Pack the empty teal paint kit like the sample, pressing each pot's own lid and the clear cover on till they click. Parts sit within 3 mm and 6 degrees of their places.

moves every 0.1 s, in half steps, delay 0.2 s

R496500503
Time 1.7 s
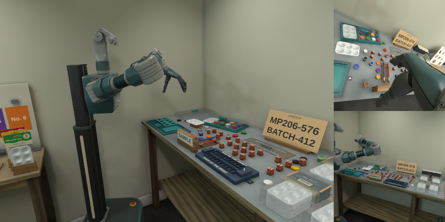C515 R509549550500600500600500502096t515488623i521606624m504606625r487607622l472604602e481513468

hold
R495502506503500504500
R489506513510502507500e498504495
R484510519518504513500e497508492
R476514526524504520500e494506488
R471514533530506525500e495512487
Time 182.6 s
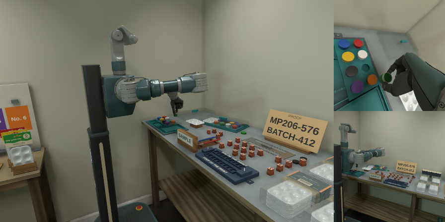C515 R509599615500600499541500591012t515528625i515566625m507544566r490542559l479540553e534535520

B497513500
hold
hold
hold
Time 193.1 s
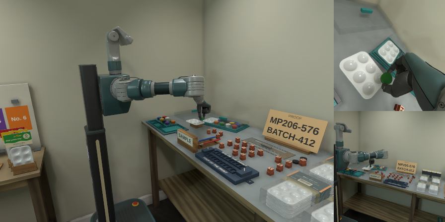C515 R551604595500600500559500581017t515525625i515569625m506544566r490541559l478541554e530536496

R386500567500484500500e506504565
R386502567500484500500e503506577
R386504567502484501500e500510578
R392506564500486500500e498508579
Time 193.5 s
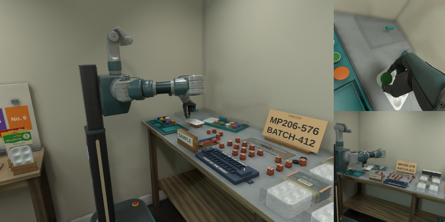C515 R527604609500600500550500586017t515525625i515569625m506544566r490541559l478541554e532536510

R402510557500488500500t501507499r500501500
R424516543500492500500
R449520529
R476512513
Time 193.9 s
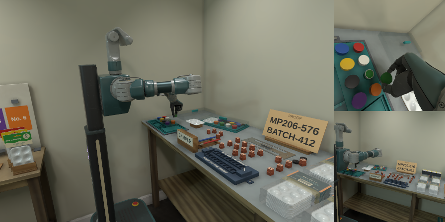C515 R506606621500600500542500591017t515525625i515569625m506544566r490541559l478541554e530539525

R491504505
hold
R497500501
hold
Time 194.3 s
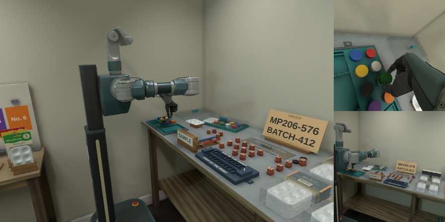C515 R502608623500600500541500591017t515525625i515569625m506544566r490542559l478541554e530541528

hold
R499502502
hold
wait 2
R495512497500498500500
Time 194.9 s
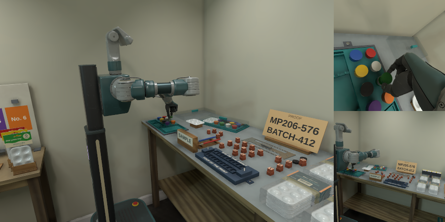C515 R502608623500600500541500591017t515525625i515569625m506545566r490542559l478541554e530541528

R494526495
R494530495
R496522498
R497512501500500500500
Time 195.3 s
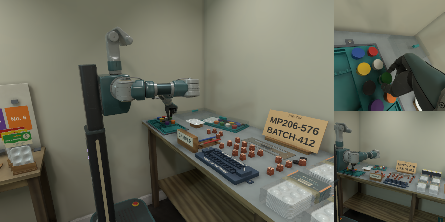C515 R501612622500600500540500592017t515525625i515569625m506545566r490542559l478541554e530544528

hold
hold
hold
Rt501503499i500497499
Rt500499500i500499500
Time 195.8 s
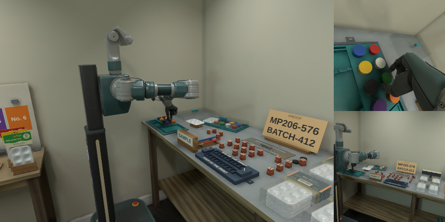C515 R501614622499600500540500592017t515525625i515569625m506545566r490542559l478541554e530545528

Ri500501500
Rt500499500i500502500
Rt500498500i500503500
Rt500497500i500503500
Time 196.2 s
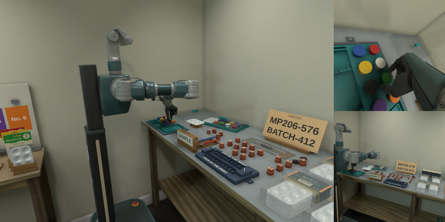C515 R501614622499600500540500592020t515523625i515571625m506545566r490542559l478541554e530545528

Rt500496500i500503500m500499503r500500502l500500502
Rm500499505r500499505l500499504
Rt500499500m500500506
Rm500500504r500499503l501499503
R498488499m500500503r500500502
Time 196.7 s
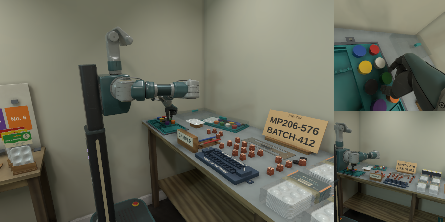C515 R501614622499600500540500592024t515519625i515574625m506544571r490541563l478540557e530545528

R497466501r500500502e504470497
R497450501l500500501
R497448501
R497460501
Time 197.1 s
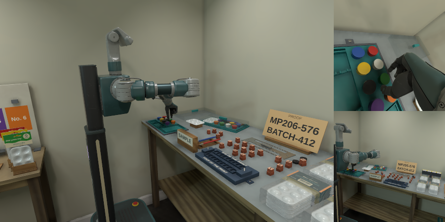C515 R501608622499600501540500592024t515520625i515574625m506543574r490541566l479539559e530540527

R497482501
R497496501
hold
hold
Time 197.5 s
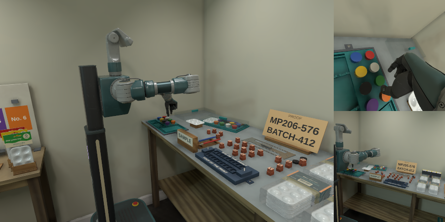C515 R501603622499600500540500592024t515520625i515574625m506543574r490541566l479539560e530537527

Rt504502500i500504500m500500501
Rt529516497i500520499m499500514r500499507l500500501
Rt548537485i504545490m497529546r498507532l499500516
Rt545555468i508553480m497582543r494547552l493522540
Rt517562457i509541478m499600511r490591531l483566535
Rt492549463i508522483m501572484r494588499l482579506
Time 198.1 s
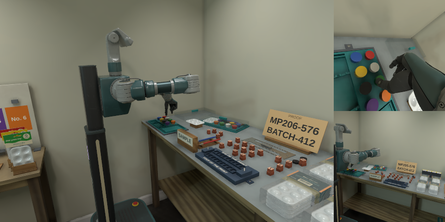C515 R501603622499600500540500592024t557544617i517609621m504557612r490542590l478538571e530537527

Rt486526481i504511490m501529483r500551481l488556484
Rt492507497i501501499m500506495l497521485
Rt498493507i494478518m499480512r501494504l500503497
Rt493479512i491445529m500433516r502454517l501483511
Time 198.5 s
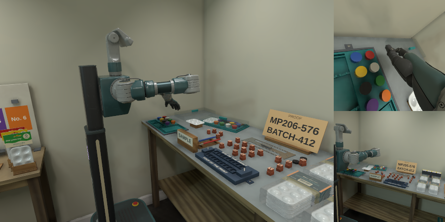C515 R501603622499600500540500592029t560601575i526642599m504648608r482638604l460619589e530538527

Rt483466510i492420521m501405483r506413496l510441513
Rt471458500i498432505m502426456r507418458l516423482
Rt473465493i501462497m501468458r504455452l514445460
Rt482477495i501490498m501493481l509481463
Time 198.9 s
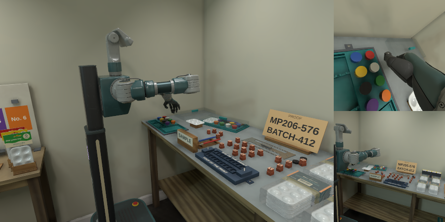C515 R501603622499600500540500592000t546575588i516572629m505559609r488565611l466576603e530538527

Rt490489496i499500500m501498493
Rt493493498i499503500m500500495r500500494l501500495
R500506500509488500500
R502520496525468499500t494492498i498507501
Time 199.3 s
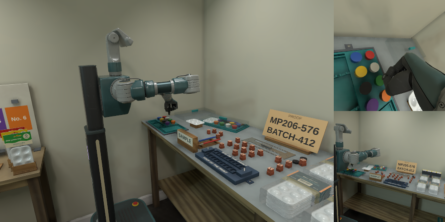C515 R501603622499600500540500592000t530552585i518541622m506543577r490540571l477539561e530537527

R503532493537456498500t493494499i498509502
R502536492539454501500t496497498i499505501
R500528496532464502500i499503501
R499514497517480501500t499500498
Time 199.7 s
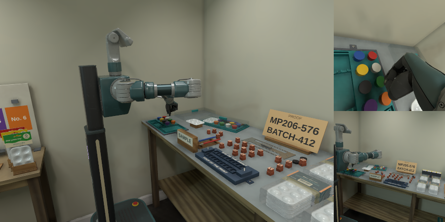C515 R502607622498598518519483597000t523544584i517548623m506544574r490540566l478539560e531547514

Rt500501499
Rt500501499
hold
R497504501
